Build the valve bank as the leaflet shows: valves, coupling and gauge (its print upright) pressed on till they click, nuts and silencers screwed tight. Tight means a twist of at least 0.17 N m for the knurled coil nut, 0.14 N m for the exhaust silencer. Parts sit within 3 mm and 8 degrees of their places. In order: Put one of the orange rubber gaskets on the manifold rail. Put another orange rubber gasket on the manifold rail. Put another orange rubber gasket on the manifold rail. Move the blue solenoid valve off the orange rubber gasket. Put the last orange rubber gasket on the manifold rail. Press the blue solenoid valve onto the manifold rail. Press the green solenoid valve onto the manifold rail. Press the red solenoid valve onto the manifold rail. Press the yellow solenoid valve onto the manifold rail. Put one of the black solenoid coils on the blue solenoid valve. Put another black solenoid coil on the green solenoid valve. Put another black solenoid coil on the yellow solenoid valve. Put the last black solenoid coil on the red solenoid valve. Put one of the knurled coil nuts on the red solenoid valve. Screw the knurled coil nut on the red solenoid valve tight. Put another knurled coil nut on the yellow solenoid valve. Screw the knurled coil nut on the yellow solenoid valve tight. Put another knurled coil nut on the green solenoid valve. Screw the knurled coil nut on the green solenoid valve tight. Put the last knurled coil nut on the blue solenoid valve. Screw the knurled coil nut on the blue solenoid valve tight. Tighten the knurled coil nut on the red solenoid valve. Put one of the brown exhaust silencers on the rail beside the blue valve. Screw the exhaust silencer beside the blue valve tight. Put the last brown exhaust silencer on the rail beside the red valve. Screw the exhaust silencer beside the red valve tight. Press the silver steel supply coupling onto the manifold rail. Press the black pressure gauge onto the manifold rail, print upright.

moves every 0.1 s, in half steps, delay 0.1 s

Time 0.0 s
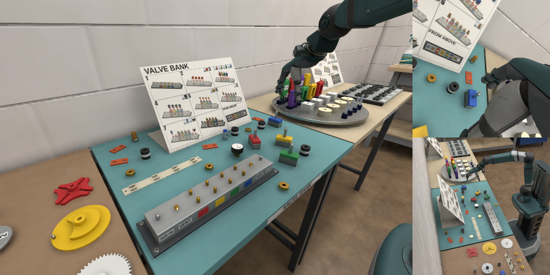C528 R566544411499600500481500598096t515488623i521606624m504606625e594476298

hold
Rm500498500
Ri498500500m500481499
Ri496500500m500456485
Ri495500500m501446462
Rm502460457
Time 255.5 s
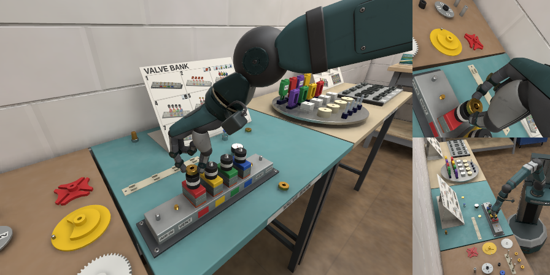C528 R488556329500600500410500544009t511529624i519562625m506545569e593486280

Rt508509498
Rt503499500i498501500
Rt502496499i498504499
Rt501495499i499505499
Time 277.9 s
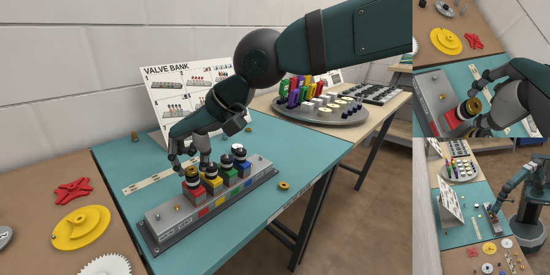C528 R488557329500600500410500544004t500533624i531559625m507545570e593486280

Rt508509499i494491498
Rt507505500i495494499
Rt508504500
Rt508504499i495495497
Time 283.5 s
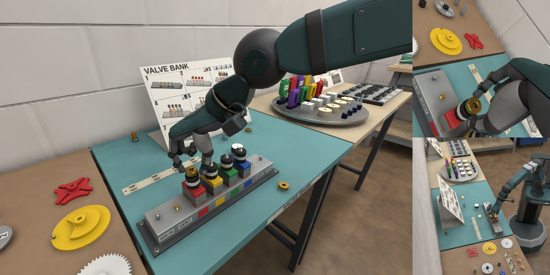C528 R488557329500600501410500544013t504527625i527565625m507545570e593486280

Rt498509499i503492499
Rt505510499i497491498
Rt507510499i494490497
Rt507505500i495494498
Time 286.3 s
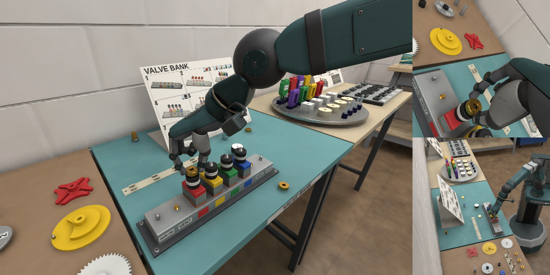C528 R488557329500600501410500544005t506532624i525561625m507545570e593486281

Rt511506498i493493497
Rt511507498i495492497
R502500500
Rt504500500i498500500
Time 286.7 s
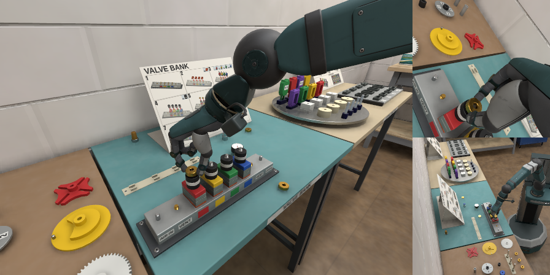C528 R488557329500600501410500544010t515529624i517563625m507545570e593486280

Rt502497500i499503500
Rt501495500i499504500
Rt498496500i501503500
Rt491498500i507501500
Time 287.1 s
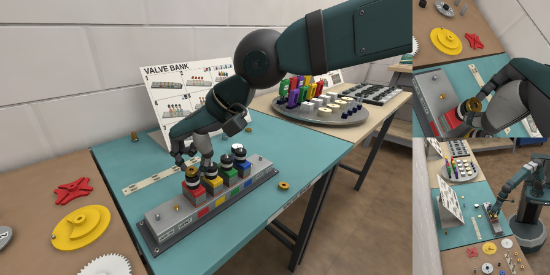C528 R488557329500600500410500544016t517525624i515567625m507545570e593486280

Rt486503500i513497500
Rt485507500i514493500
Rt491508499i508492499
R500500502t499509500i501492499
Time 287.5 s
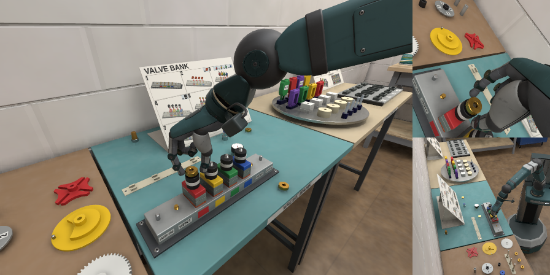C528 R488557329500600500410500544008t500530624i531561625m507545570e593486280

Rt506510499i496491498
Rt508509499i494491498
R500500498t508505499i496494498
Ri495495498
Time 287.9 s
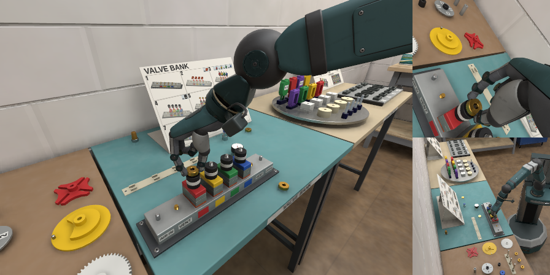C528 R488557329500600501410500544001t503535624i528557625m507545570e593486280

Rt508504499
Rt509504499i494495497
Rt511504498i494495497
Rt511505498i493494497
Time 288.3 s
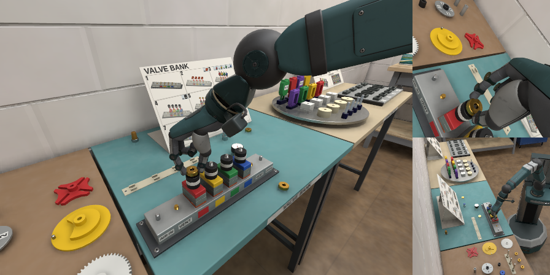C528 R488557329500600501410500544005t506532624i524560625m507545570e593486280

Rt511507498i494493498
Rt510508498
hold
Rt504498500i498502500
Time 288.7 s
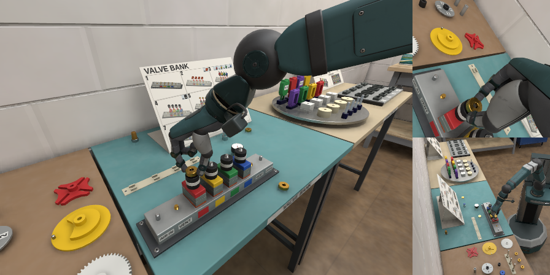C528 R488557329500600501410500544009t515529624i516563625m507545570e593486280

Rt502495500i498504500
Rt501495500i499504500
Rt495497500i505502500
Rt488501500i511499500
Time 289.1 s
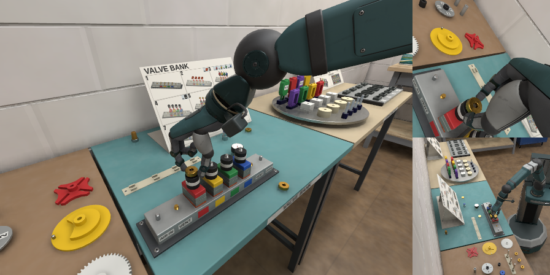C528 R488557329500600501410500544016t516525624i515566625m507545570e593486280

Rt484506500i514495500
Rt488508500i511493499
Rt496508500i504492499
Rt504509499i497491498
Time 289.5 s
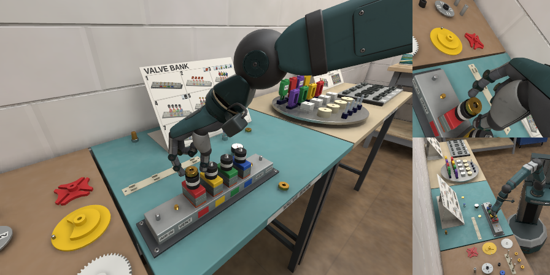C528 R488557329500600501410500544008t500530625i531561625m507545570e593486280

Rt507510499i494490498
Rt508506499i495493498
Ri496494498
Rt508504499i495495497
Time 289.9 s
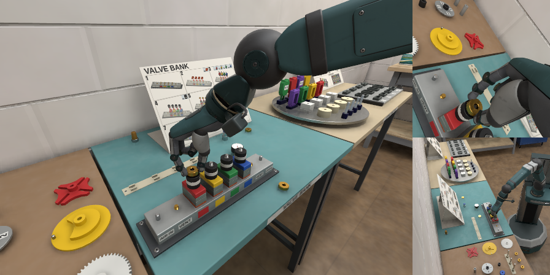C528 R488557329500600500410500544002t503534624i528557625m507545570e593486280

Rt509504499i495495497
Rt511504499i494496498
Rt512505499i494495498
Rt513506498i494495498
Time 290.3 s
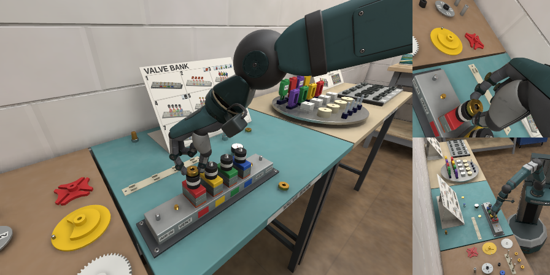C528 R488557328500600501410500544006t506531624i522560625m507545570e593486280

Rt513508498i495494498
hold
Rt508508498i498494498
Rt508503499i499499499
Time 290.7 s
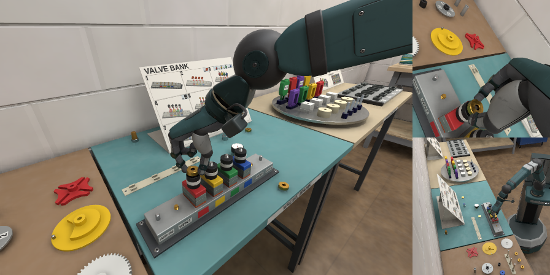C528 R488557328500600501410500543009t509529624i516561625m507545570e593486280

Rt508497500i499505500
Rt507496500i498506500
Ri499504500
hold
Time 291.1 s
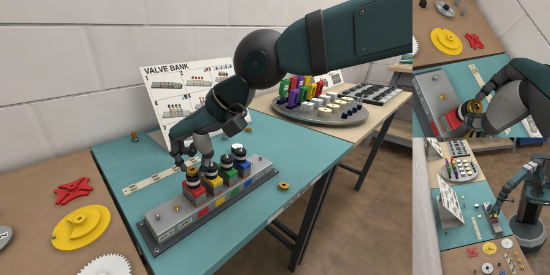C528 R488557328500600501410500544016t517525624i515567625m507545570e593486280

Rt499499500
hold
Rt499500500m500500501
Ri500501500m500500502
Rt499501500
Rt499504500i500497500m500499504
hold
Rt500504500i500496500
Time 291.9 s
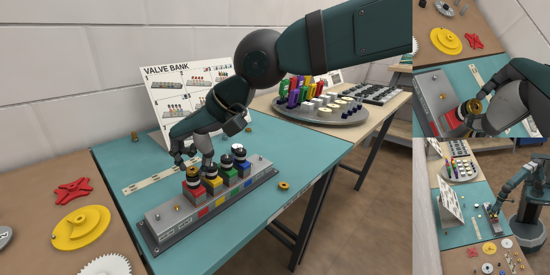C528 R488557329500600500410500544016t515525624i515568625m507544572e593486280

Rt500499500i500496500
Ri500496500
Rt500503500i500498500
Rt501507499i501496499m500500497
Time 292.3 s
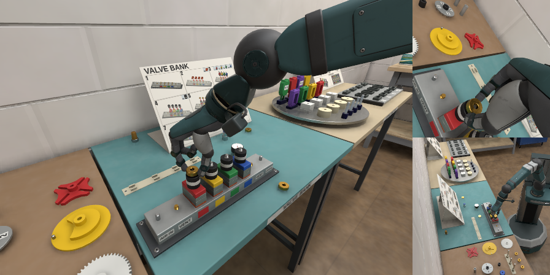C528 R488557329500600501410500544013t515526624i515564626m507544574e593486280

Rt501505499i501497499
Rt500506499i501495499m500500497
Rm500500497
Rm500500497
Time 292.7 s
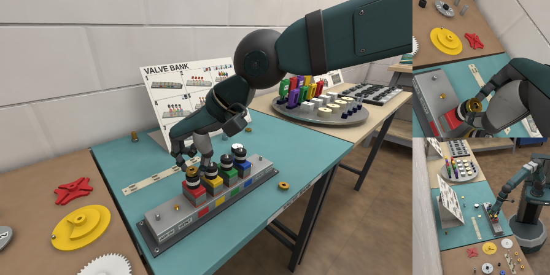C528 R488557329500600501410500544011t515528624i516564625m507544571e593486280

Ri500494498m500500497
Rm500500497
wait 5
Ri501495499
hold
hold
hold
hold
Rt501506498i501494498m500500501
Rt500496500i500504500m500500502
Rt498495500i501505500m500500503
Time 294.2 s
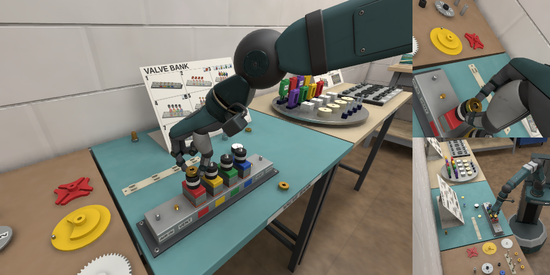C528 R488557329500600500410500544011t515528624i516564625m507544567e593486280

Rt493497500i506503500m500500503
Rt488502500i512498500m500500503
Rt486506500i514494500
Rt490508500i510493500m500500502
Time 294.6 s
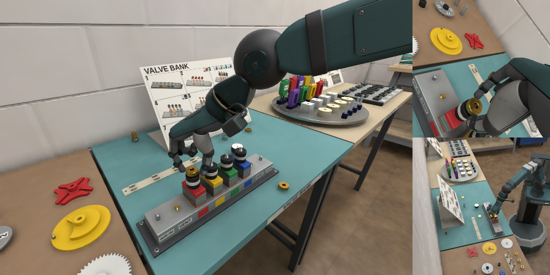C528 R488557329500600500410500544014t506526624i525566625m507544571e593486280

Rt497509500i502492499
Rt505511500i495490498
Rt509512499i493488497m500500501
Rt510506500i495492498
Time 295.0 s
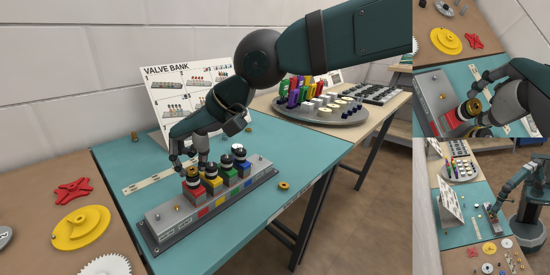C528 R488557329500600501410500544000t501535625i529557625m507544572e593486280

hold
Rt511505499i495493497
Rt511505498i493493496
Rt513505498i493493496
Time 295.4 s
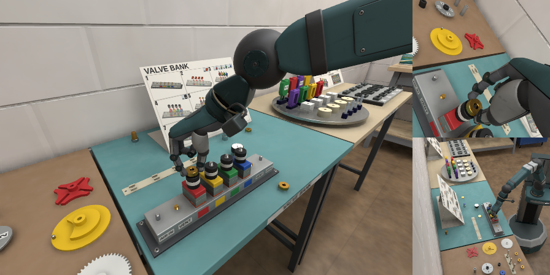C528 R488557328500600501410500544001t503535624i527559625m507544573e593486280

Rt513506498i493492496m500501501
Rt513506498i494491497
Rt513507498
Rt513507498
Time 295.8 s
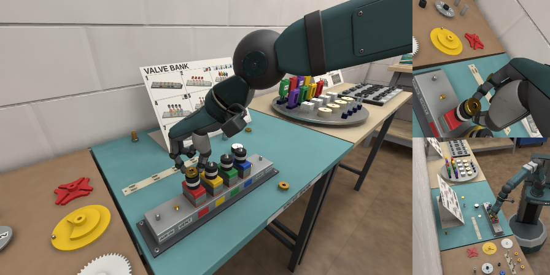C528 R488557329500600501410500544004t508534623i518561625m507544574e593486280

Rt506493502i498504501
Rt504489502i498508501
Rt503489501i498508500
Rt497493500i502505500
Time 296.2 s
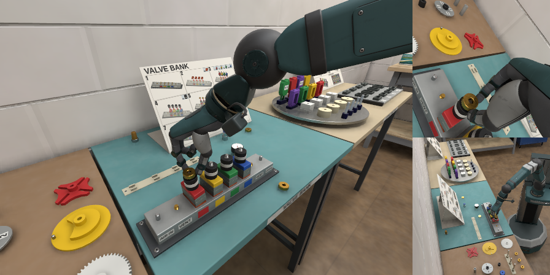C528 R488557329500600501410500544009t515530624i515563625m507545574e593486281

Rt489499500i509501500
Rt485504500i515496500
R500500502t486508500i514493500
Rt494509500i507492500
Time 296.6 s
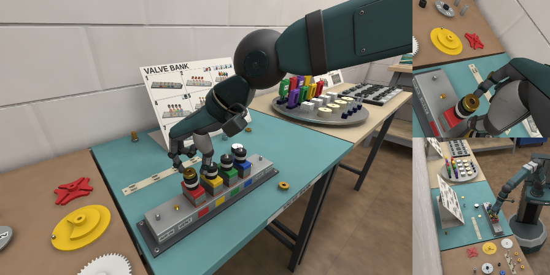C528 R488557329500600501410500544014t503526625i527566626m507545574e593486280

Rt502510500i498490499
Rt509512499i493487497
Rt510507500i493489497
Ri495493497
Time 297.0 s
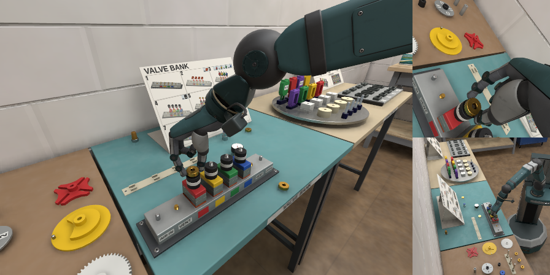C528 R488557329500600501410500544000t503537625i529557625m507545574e593486281

Rt508504499
R500500498i496493497
Rt509504499i495493497
Rt510504499i495493497
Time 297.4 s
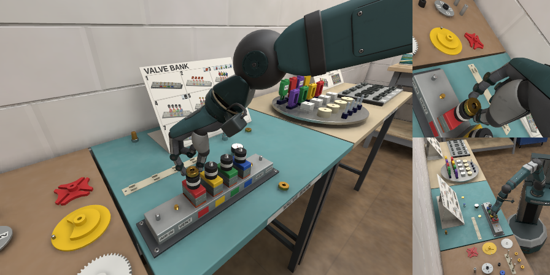C528 R488557329500600501410500544000t504536624i526558625m507545574e593486281

Ri495493497
Rt511504499i496493497
Rt510504498i496493497
Rt508505498i498492497
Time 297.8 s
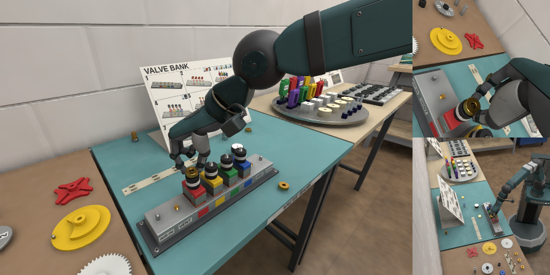C528 R488557329500600501410500544002t506536623i521560625m507545574e593486281

Rt504500499i500497498
Rt500492501i501505500
Rt499488502i501509501
Rt500489502i500508501
